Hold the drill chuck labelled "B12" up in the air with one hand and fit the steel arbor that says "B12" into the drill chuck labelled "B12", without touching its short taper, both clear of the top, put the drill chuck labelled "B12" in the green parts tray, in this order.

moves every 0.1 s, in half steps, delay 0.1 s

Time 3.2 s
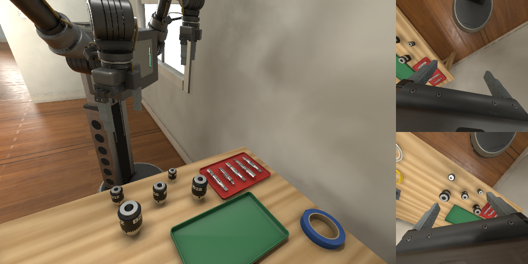C532 R457564352500600500527500596110e396477356 L493546450500600500526500596110e469461516

hold
R500504500 L500504500
R500516500e500516500 L500516500e500516500
R500532500e500534500 L500532500e500534500
R500548500e500546500 L500546500e500546500
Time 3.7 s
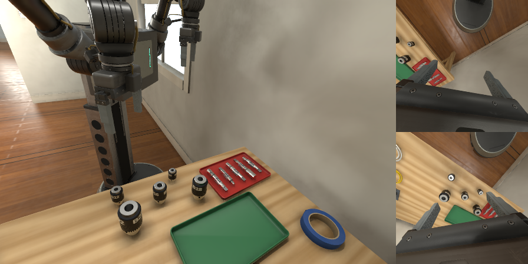C532 R457566352500600500527500596110e396478355 L492548450500600500526500596110e469462516

R500556500e501550496 L500554500e504546499
R499552501e501548496 L501552501e503546500
R500544500e500544500 L501546501e500544500
R501540501e500544500 L499542501e500544500
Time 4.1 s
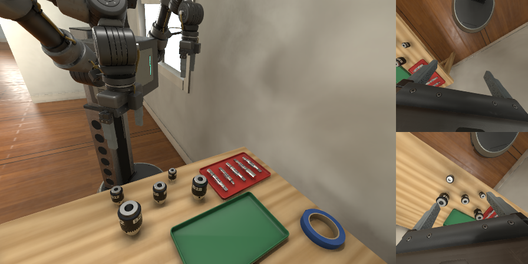C532 R457577352500600500527500596110e396488355 L493559450500600500526500596110e470471516

R501540501e500542500 L499540501e500542500
R500542500e500542500 L500542500e500542500
R500540500e499540501 L500540500e499542501
R500530500e497538506 L500530500e494540503
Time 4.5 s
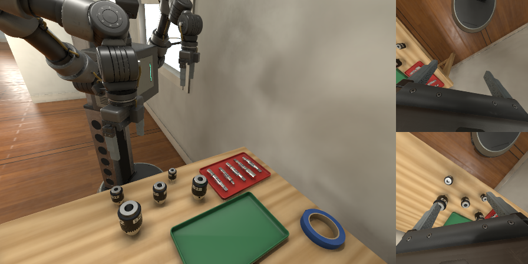C532 R458586352500600500527500596110e396497355 L493568450500600500526500596110e470480516

Re497522506 L500514500e494524503
R499502501
hold
hold
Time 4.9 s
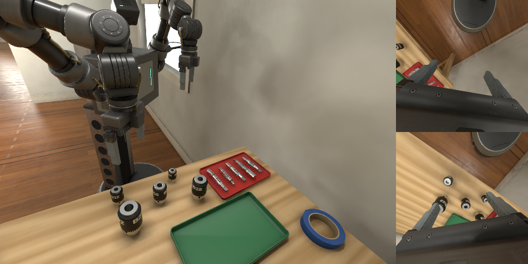C532 R457588352500600500527500596110e396502356 L493570450500600500526500596110e469486516

hold
R494502497500488497494 L509506494499484499488
R489502494501472493487 L520510486496468499475
R485504490503456489500 L531518478494448497500e538520488
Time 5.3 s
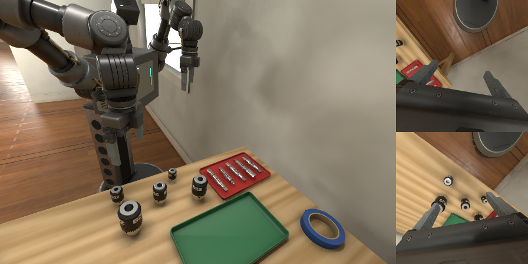C532 R457589351501600500521499598107e395503355 L494571449501600500519500598102e469486516

R482506484503444486491 L541524471492432497479e544526482
R480508483503432483500 L547526465489420497500e545530483
R479506484500424480494 L547526465486412497487
R477506486496424479500 L544524468484408498500
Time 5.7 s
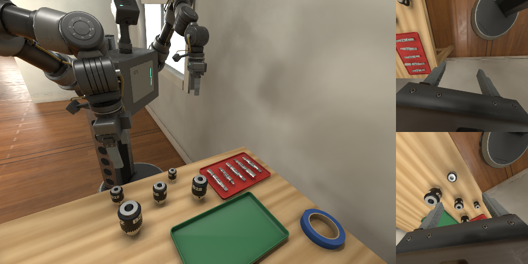C532 R453590348512599506478497597085e384509352 L502576443504600494469507595066e478491512

R477508486495422477493 L545524469483406500488
R480510486493422476500e441542494 L547526468483406503500
R482512484489424474494e442540498 L547528465480408506488
R482514484486424474500e445536501 L547528465479408507500
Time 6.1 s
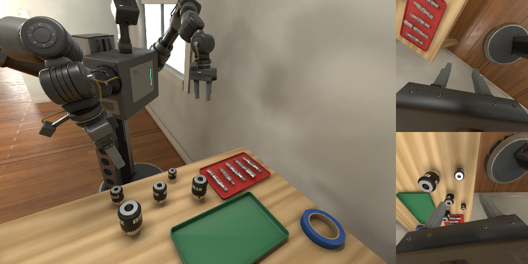C532 R449592345524596512430509570072e371518349 L512581436509599487416515553041e487498509

R482514487485426473500 L545526469479408507500
R482514487482426470500 L545526469477408508500
R483516489480428469500 L544526468477410511500
R483520489478428469500 L546526466474410514500
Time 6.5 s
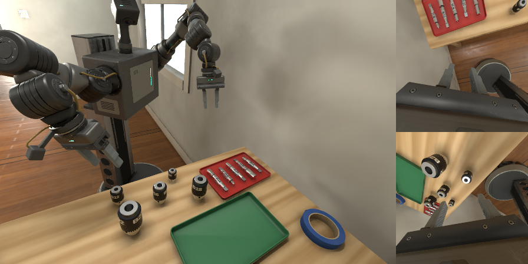C532 R445595342537592517408533523072e360526350 L522587429515597479402512487037e496507506

R486520489475430469500 L546528466473412515500
R487522490472432466500 L545528469473412515500
R490522493471432464500 L545528469472412517500
R490524493468434464500 L544528468469412520500
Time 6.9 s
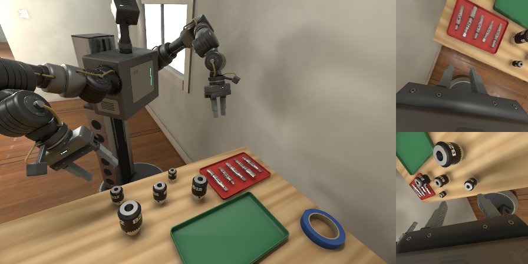C532 R442600340548585522421553470072e351533352 L531593422519594472429494430037e504518503

R493526493468436464500 L544528468469414522500
R496526496464438463500 L545530469467412524500
R497526497462440462500 L543530469467416524500e519548485
R496526499461442460500 L543530469466418525500
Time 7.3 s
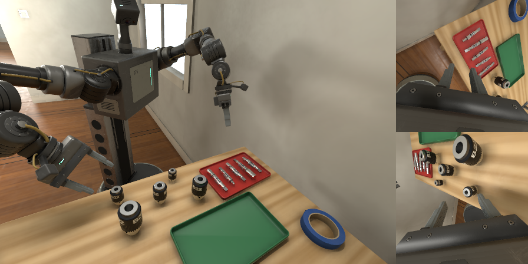C532 R441605339558577527460556427072e345539354 L540599415524590465487467406037e510530500

R499526499459442459500 L543528469464418527500
R501526501456444459500 L543532469464418529500
R504522501455448460500 L541534471463418531500
R503518500456452461500 L541536471462418532500
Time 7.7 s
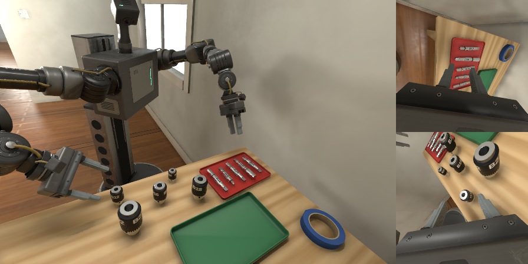C532 R441611339568567531509535407072e342544355 L549606408529586459547449428037e513541497

R501512501462460464500 L540534472460420534500
R503510503471470473500 L538536473459424535500
R501506501478480480500 L536538473457424536500
R501504501486488489500 L531538478456424538500
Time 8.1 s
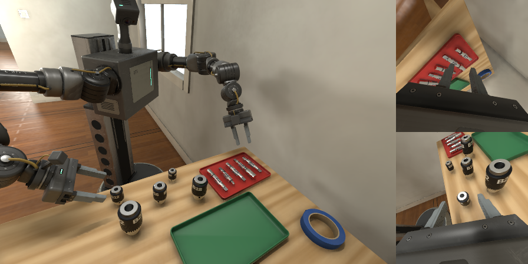C532 R441613339573559534539505408072e341547354 L557613402533581452587454483037e515554494

L526536483456428538500
L520530489460434536500
R501498501500500500500 L513526490463442534500
L506520494470456527500
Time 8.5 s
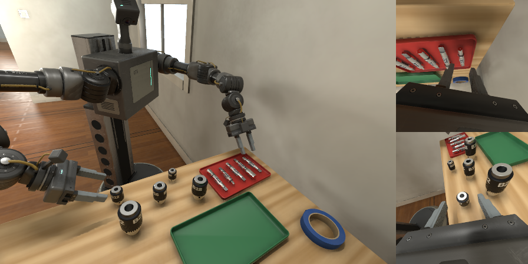C532 R442614339574558534542500409072e341547354 L562620399538576447590483540037e517567494

R500500500 L503514497480472517500
L503506500489484508500
L500502500494494506500e506500506
L499500501499498501500
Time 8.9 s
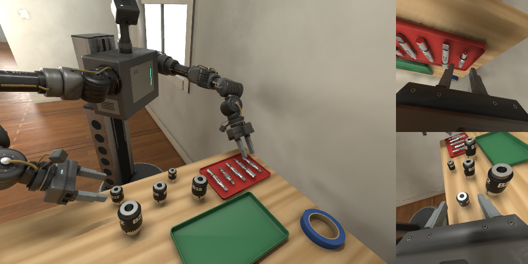C532 R442614339574558534542500409072e341547354 L563623398539573444582500558037e518574496

L500500500500500500500
hold
L500500500
hold
hold
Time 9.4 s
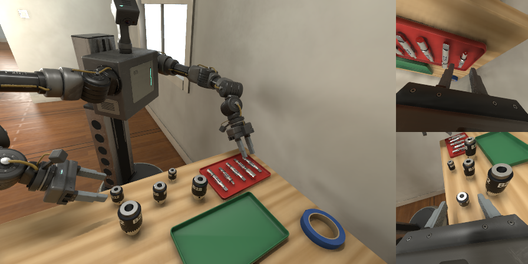C532 R442614339574558534542500409072e341548354 L563623398539573444582500558037e518573496

R513520507500500500488 L507512490500500500494
R525542514 L513524479
R535554516 L517534472
R535552516 L517534472
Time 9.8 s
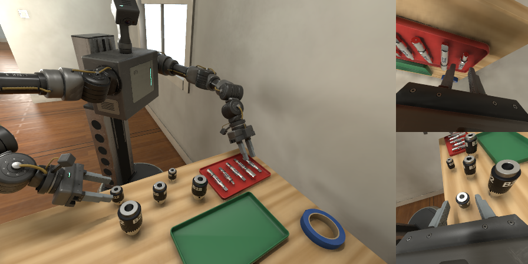C532 R445619341574558534542500409060e343550352 L565626396539573444582500558031e516574493

R528540514 L514526480
R520528511 L510516487
R510514507
hold
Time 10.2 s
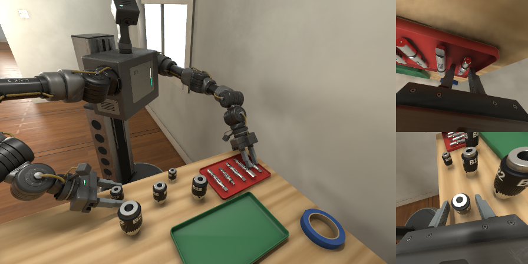C532 R450627343574558534542500409060e348554347 L567631392539573444582500558031e508575483

hold
R501500499500500500460 L500504500500502500470
R501500499500500500460
R500500500500500500460
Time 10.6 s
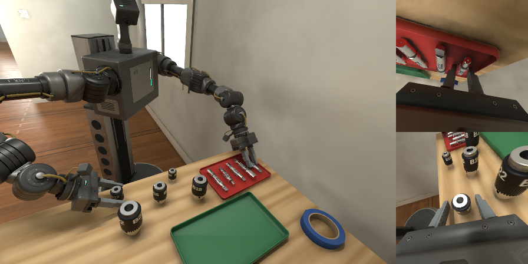C532 R451627343574557534542500409060e348554347 L568631392539573444582500557018e507575483

R500500500500500500460
R500500500500500500460
R500500500500500500490
R500500500500500500490
R500500500500500500490
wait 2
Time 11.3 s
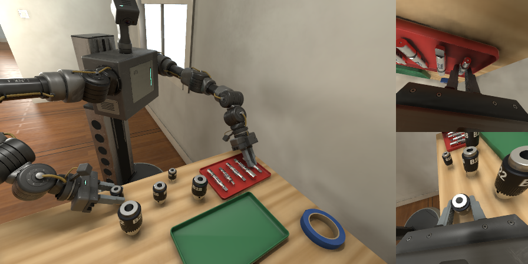C532 R450627343574557534542500409035e348554347 L568631392539573444582500557016e507575483

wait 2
R500478500 L500490500
R503450500500498500500 L499472499
R508418506500496500500e489482514 L497444497490502499500
R515396513500494500500e490480513 L493424499480508497500
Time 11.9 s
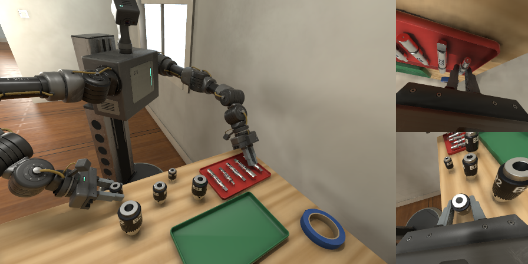C532 R451621343574558535543500410035e347553348 L567628391539573444582500557016e507574483

R531390523e500484506 L493416501470512496500
R548398531500496500500 L489414497466514494500
R563412539501496499500 L484414496463514494500
R570426543501496499500 L480414494462516493500
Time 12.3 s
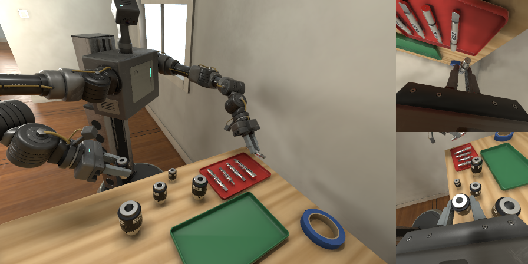C532 R458599348572558537545500411035e347549349 L565610390536558427587508549016e519574498

R577436547500496497500 L479414496462516493500e529516561
R583442550499494499500 L477416497462516493500
R586448553 L475418497463516494500
R590452554501496499500 L472418497463516494500
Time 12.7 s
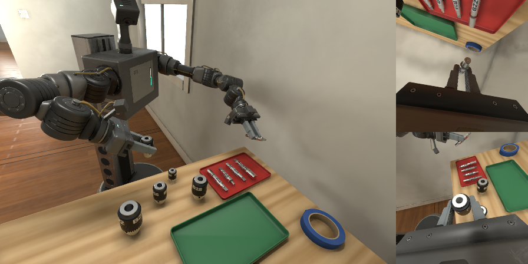C532 R475587358571558539549500413035e358551340 L560593389529535411592515536016e525577511

R592458553501496499500 L470422496463514494500
R592462553501496499500e674602449 L468422496462514493500
R593464554e691588466 L465424495462514493500
R594466559499496499500e677542489 L462426495463516491500
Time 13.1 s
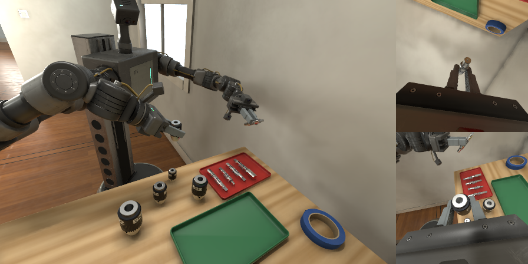C532 R494579369570557542551501414035e387567328 L554576388520509402596518522016e527583516

R593466560499494499500e644498504 L460430497465516493500
R593468560e620474511 L456428498462516493500
R580472550499496499500e589464513 L455432497463514494500
R565480540499496499500e562462515 L453436495463514494500
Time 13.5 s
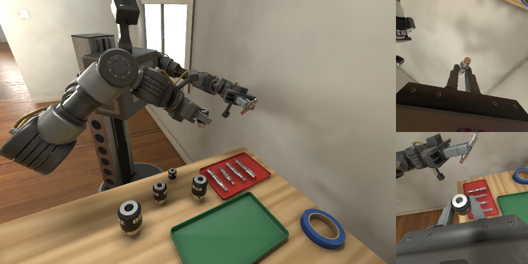C532 R514573381569557544554501416035e420570328 L546561387509482402598517506016e525589516

R548484529e542470512 L451442495463514494500
R535488521501498499500e532482510 L446442494462516493500
R518492510 L446448494462514493500
L442454492463516494500
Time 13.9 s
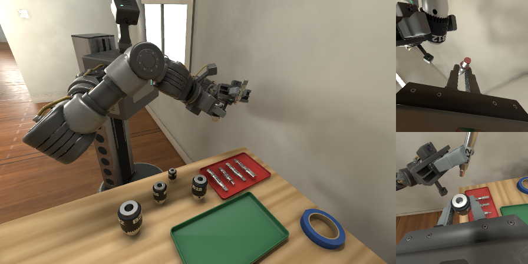C532 R524570387568557546556500417035e431564331 L535549386497457410599512491016e522594510

L443464494463516494500
L449474497465514493500
L459490498469512494500
L467502498476510496500
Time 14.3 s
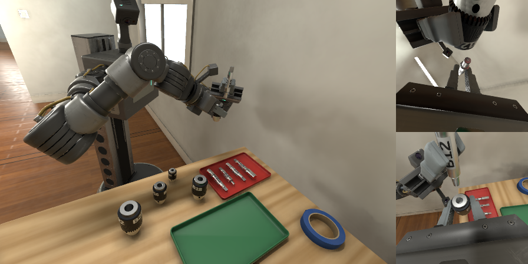C532 R524570387568557546556500417035e432564331 L524543385486436424598503479016e515600500

L479510498486506497500
L490512499
L496508501
hold
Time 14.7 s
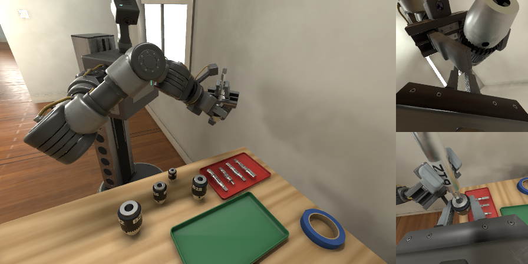C532 R524570387568557546556500417035e432564331 L521545384482430431597500475016e510603495

hold
R499498501
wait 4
R499496501
hold
hold
hold
L497500500
L496504499
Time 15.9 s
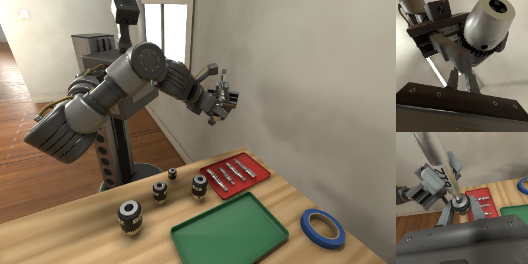C532 R524570387568557546556500417035e432564331 L521545385482430431597500475016e510603495

L496508499
L497508500
L499506501
L499506501
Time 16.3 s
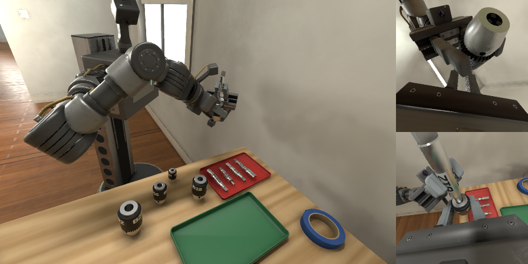C532 R524570387568557546556500417035e432564331 L520547384482430431597500475016e509604495

L499510501
L499512501
L499512501
R500498503 L499514501
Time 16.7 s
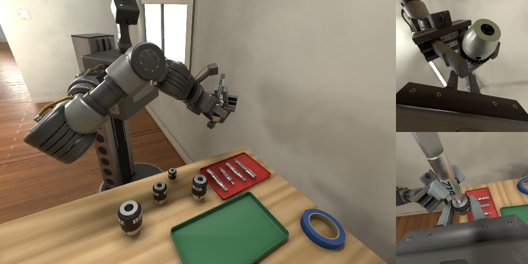C532 R524570387568557546556500417035e431564331 L520549384482430431597500475016e509605495

L499516501
L499520501
R499496501 L500522500
L499526499503500500500
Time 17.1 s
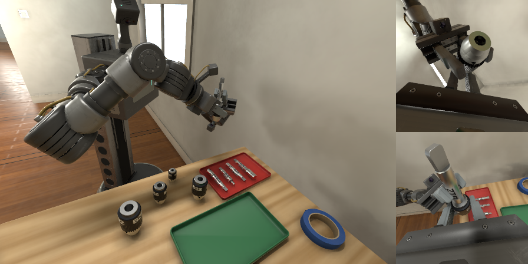C532 R524570387568558546556500417035e432564331 L520552385482430431597500475016e508607495

L499528499
R500484503500500497500 L499530499
L499526499
L499522499
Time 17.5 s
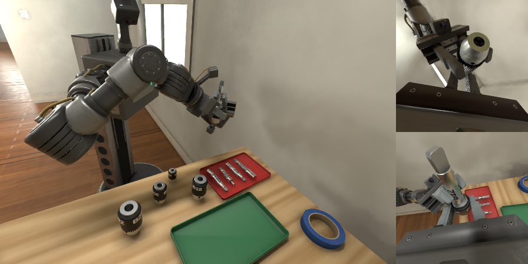C532 R524572387567558545556500417035e432564331 L520554385482429432597500476016e507608495

L499510499
L499496499
L499486499
R499488501 L497480500501500499500
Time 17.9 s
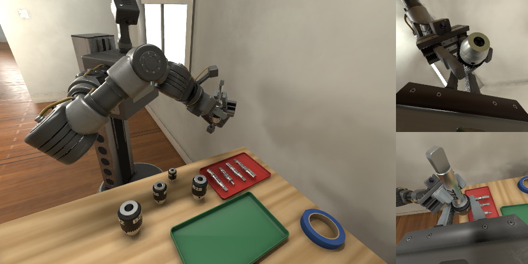C532 R524571387568558546556500417035e432564331 L520553384482430431597500475016e507608495

L497484500
hold
hold
L500494500499500501529
hold
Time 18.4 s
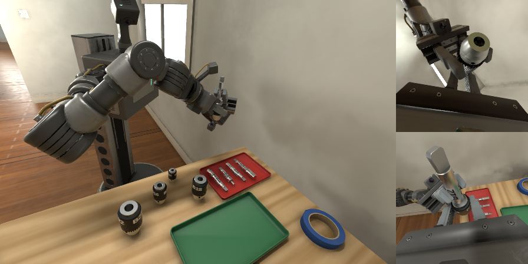C532 R524569387568557546556500417035e432564331 L520551384481431430597499475016e508606495

hold
L500498500501500501500
hold
hold
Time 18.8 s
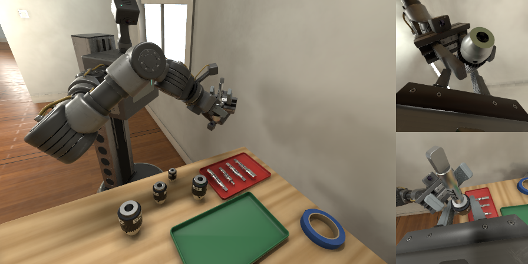C532 R524570387568557546556500417035e432564331 L520550384482430431597499475045e508606495

L499498504e507494504
L503492520
R499498499 L508484537
R503500489 L511482540
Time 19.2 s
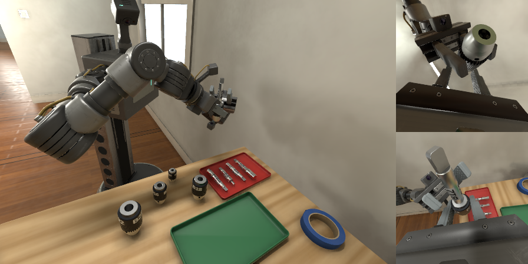C532 R524570387568557546556500417035e432564331 L520550386482431430597499475045e510606497

R504504473 L508484534
R506510452 L503490520
R509516435
R512522418
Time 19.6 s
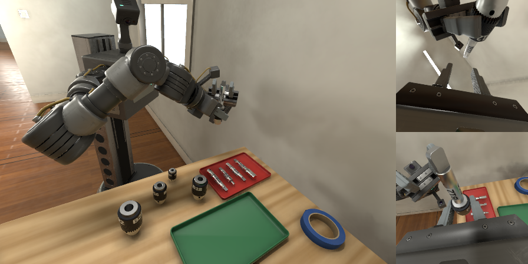C532 R525571382568557546556500417035e430565331 L522547392482430430597500476045e513606503

R515528407
R516534403
R516538403
R516540403
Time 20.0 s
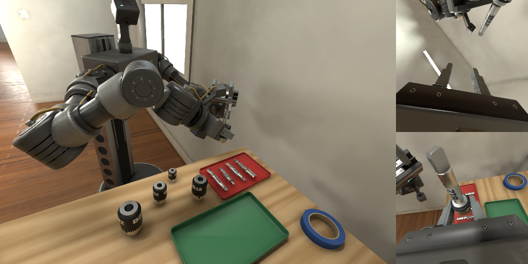C532 R528578363568557546556500417035e427567330 L522547392482430430597500475045e513606503

R516544405
R516550411
R515556415
R513562419
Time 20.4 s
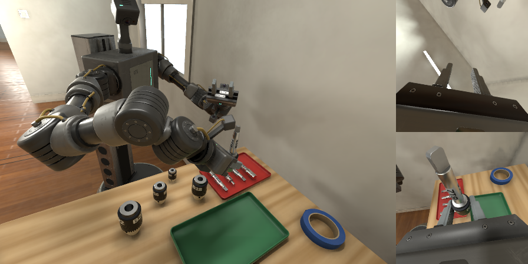C532 R531588343568557546556500417035e429568330 L522547392482430430597500475045e513606503

R513570425
R510580436
R509588449
R506584466
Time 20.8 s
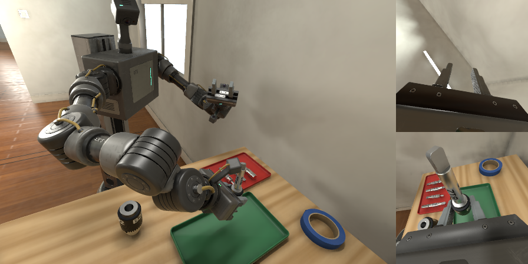C532 R534603327568557546556500417035e437568333 L522547392482430430597500475045e513606503

R504578479
R501566490
R500554497
R499538499
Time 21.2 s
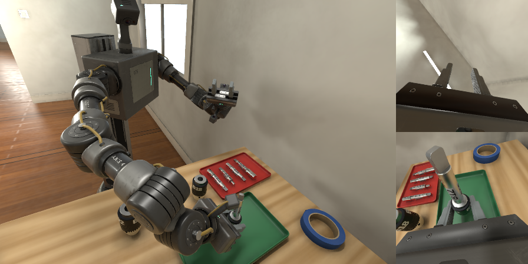C532 R535620321568557546556500417035e443573335 L522547392482430430597500475045e513606503

R499522501
R499510501
R500504503
hold
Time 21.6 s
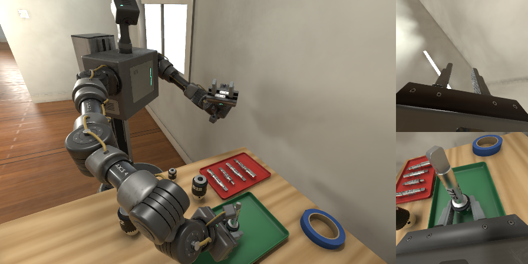C532 R535626321568557546556500417035e444577336 L522547392482430430597500475045e513606503

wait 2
R499504501
hold
L501500499
hold
L501500499
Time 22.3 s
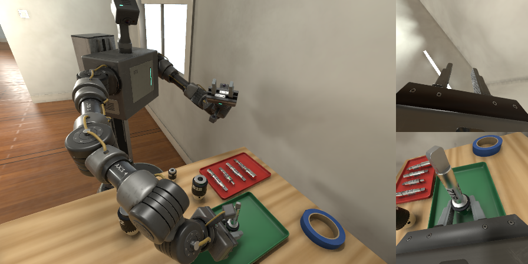C532 R535626321568557545556500417035e443577336 L522547392482430430597499475045e513606503

hold
hold
R500506503500500503527
hold
hold
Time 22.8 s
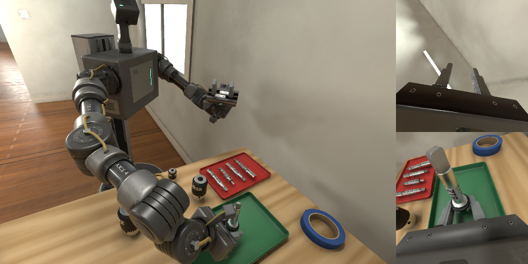C532 R535626321568558545556500417041e444577336 L522547392482430431597499475045e513606502

R500500500
hold
hold
R496496499
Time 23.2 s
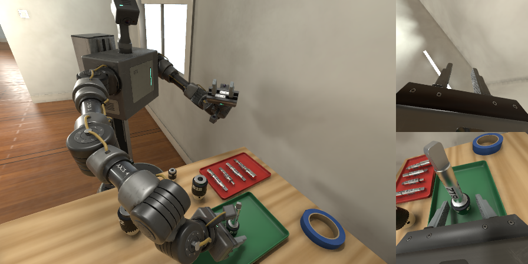C532 R535627321568558546556500417062e444577336 L522547392482430430597499475045e513606502

R477478486
R455456469
R437438458e449454477
R432428457e445444481
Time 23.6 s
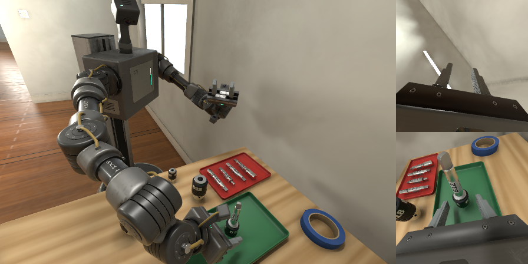C532 R529621317568558545556500417062e441574334 L523547392482430430597500475045e513606502

R442438464
R462452476
R482474490
R494492497
